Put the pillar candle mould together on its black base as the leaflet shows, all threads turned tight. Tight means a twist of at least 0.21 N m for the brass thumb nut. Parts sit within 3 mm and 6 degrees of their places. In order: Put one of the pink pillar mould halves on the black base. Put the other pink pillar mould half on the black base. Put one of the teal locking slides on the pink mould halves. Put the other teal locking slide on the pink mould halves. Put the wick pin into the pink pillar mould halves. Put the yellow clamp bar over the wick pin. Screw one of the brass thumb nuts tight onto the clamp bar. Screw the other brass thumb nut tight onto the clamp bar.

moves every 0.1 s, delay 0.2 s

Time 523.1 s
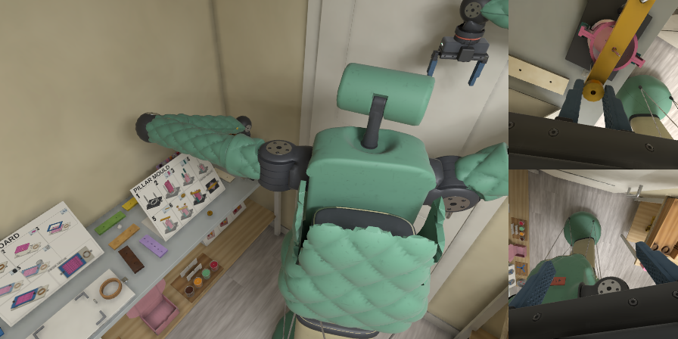C543 R643630477500600500598500479110e724577379 L476791581500600500584500446027e396680502

hold
L501500499500499500510
L501500499500499500509
hold
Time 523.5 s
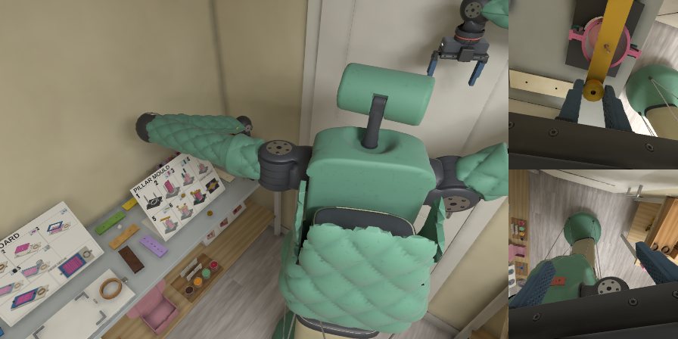C543 R643630477500600500598500479110e724577379 L476791581500600500581500442032e396680502

hold
L501497498501496500500e502498503
L501497498501477500500e502499503
L501498499500457500500
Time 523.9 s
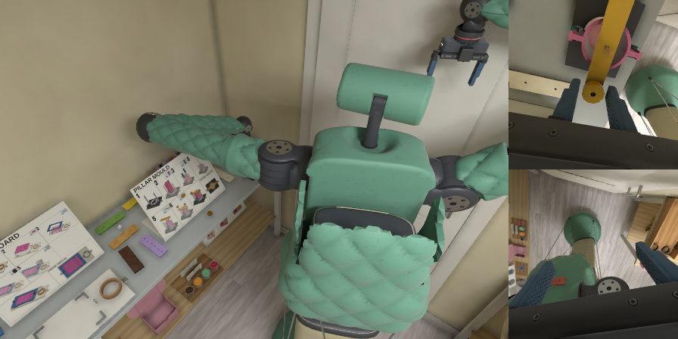C543 R643630477500600500598500479110e724577379 L477792581500600500583500444036e396680502

L501498499500446500500
L501497499500445500500e501501502
L500499499500446500500
L500498500500445500500
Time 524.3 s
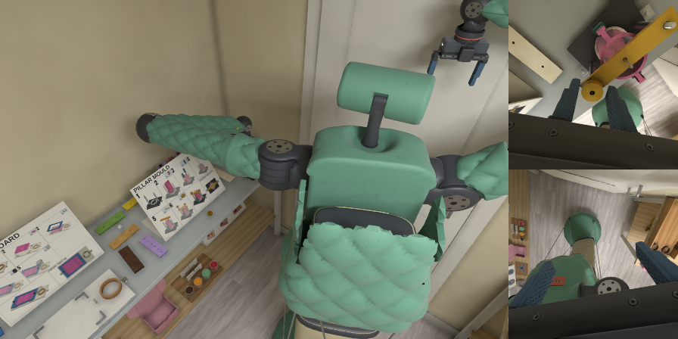C543 R644630477500600500598500479110e725577379 L477792581500600500599500512036e396680502

L501498498500445500500e502500504
L501498498500444500500
L501497499500445500500
L500498499500445500500
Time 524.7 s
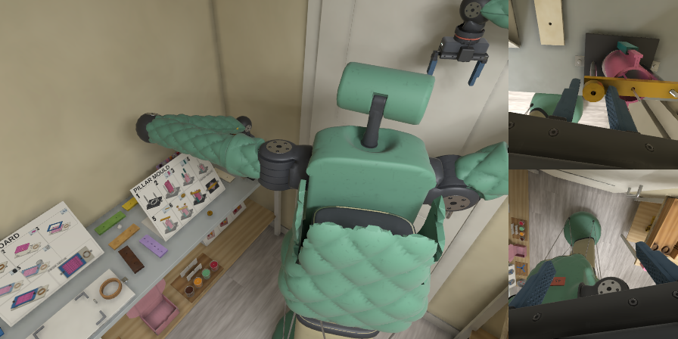C543 R643630477500600500598500479110e724578379 L477791581500600500550500587036e396681502

L500499499501445500500
L501498499501444500500e502501503
L501498498500445500500
L501498499500445500500
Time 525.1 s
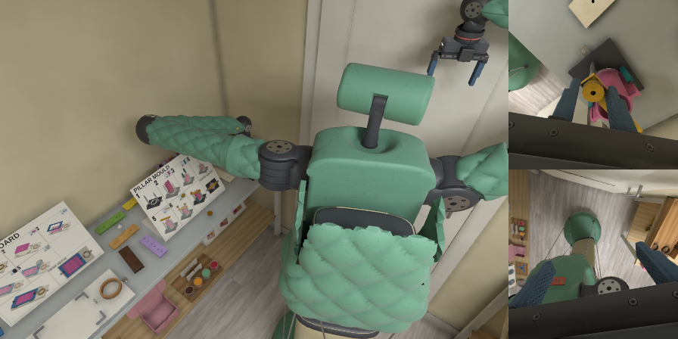C543 R643630477500600500598500479110e724577379 L477791581500600500471500596036e395682501

L501499499500444500500
L501498499500444500500e502502503
L501497498500445500500
L501497499500445500500
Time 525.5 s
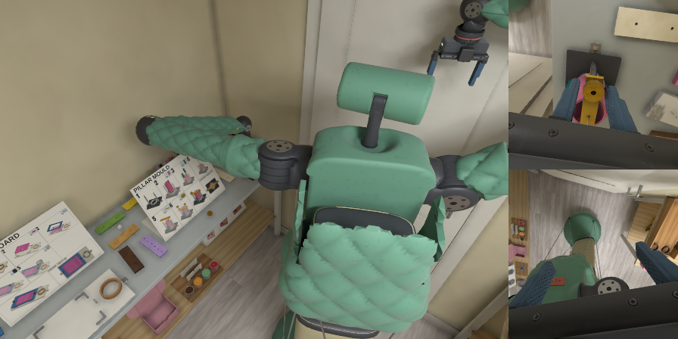C543 R643630477500600500598500479110e724577379 L477791581500600500410500543036e395682501

L501498499500445500500e501502502
L501498499500444500500
L501498499500445500500
L500499498500445500500e502502503
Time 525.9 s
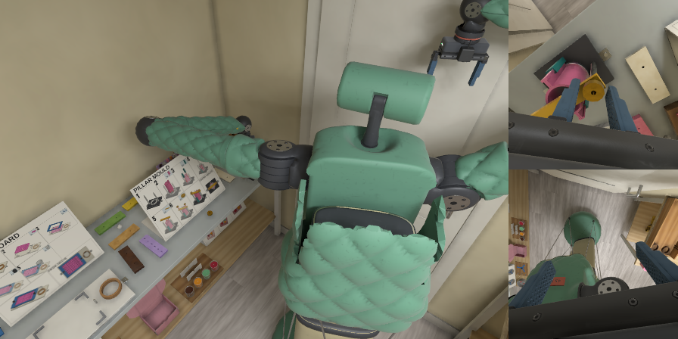C543 R643630477500600500598500479110e724577379 L477791581500600500404500473036e395683500

L500498499500445500500
L501497499500445500500
L501498498500446500500
L501498499500445500500e503500505
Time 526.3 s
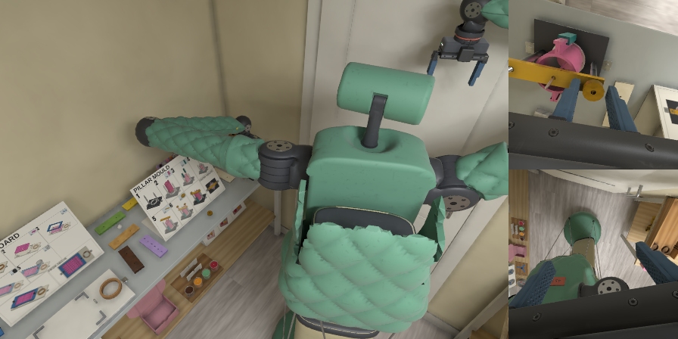C543 R643630477500600500598500479110e724577379 L476791581501600500454500411036e395684499

L501499499500444500500
L501498499500449500500
L500498498499468500500
hold
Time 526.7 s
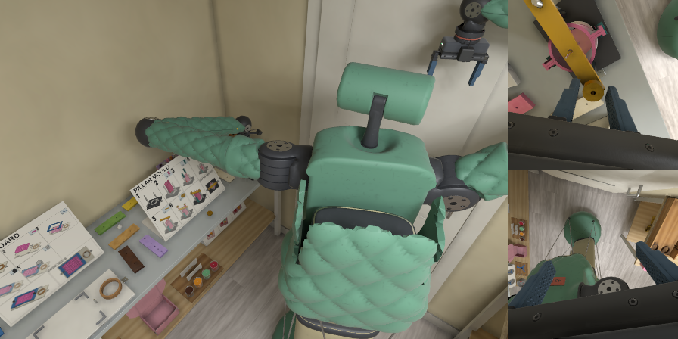C543 R644630477500600500598500479110e724577379 L477791581500600501532500405036e395684499

L501498499500498500500
hold
L501498499500500500464
hold
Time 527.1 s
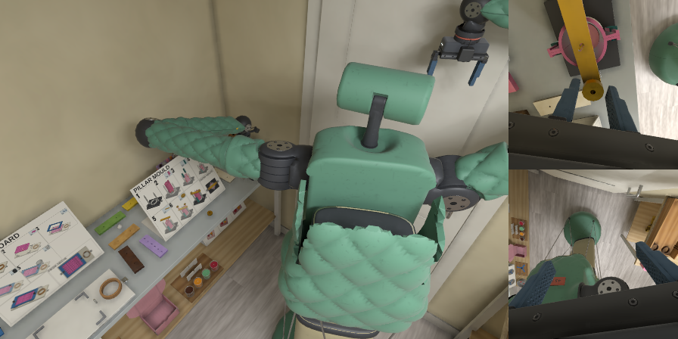C543 R643630477500600500598500479110e724577379 L477791581501600500542500409036e395684499

hold
hold
hold
hold
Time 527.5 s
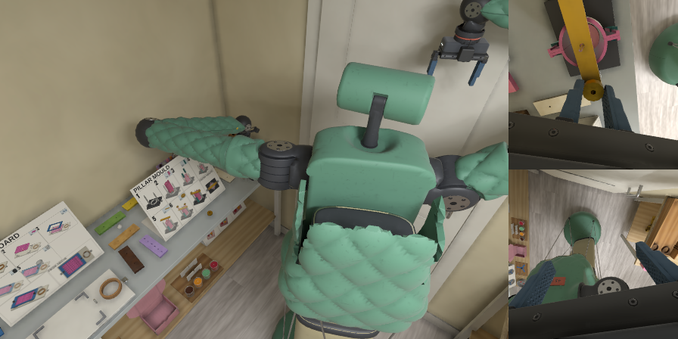C543 R643630477500600500598500479110e724577379 L476791581501600500542500409026e395684499

L501498498501513500500
L501499498501535500500
L501499498500550501500
L501499499500555501500e503498506
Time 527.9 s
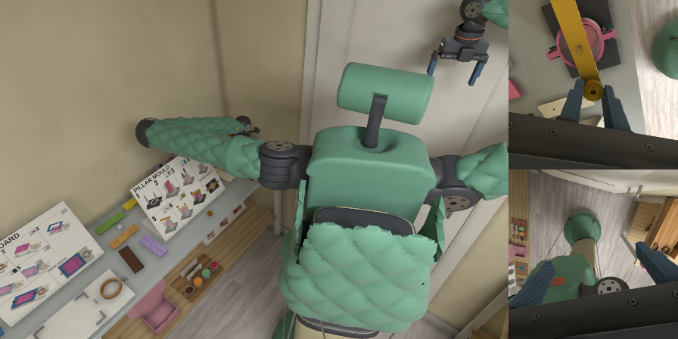C543 R643630477500600500598500479110e724577379 L477791581501600500510500400025e395684499

L501499499500555500500
L501499499500555500500
L501499499501554500500
L501499499501555500500e502498504
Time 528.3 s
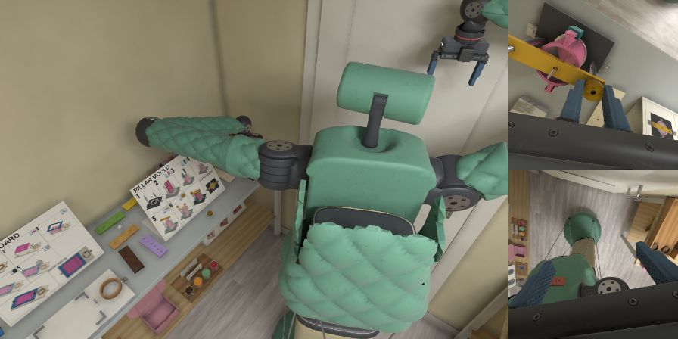C543 R644630477500600500598500479110e725577379 L476791581500600500442500419025e395684500

L501499499500555500500
L501499499500555500500
L501499499501555500500
L501499499501556500500e502498504
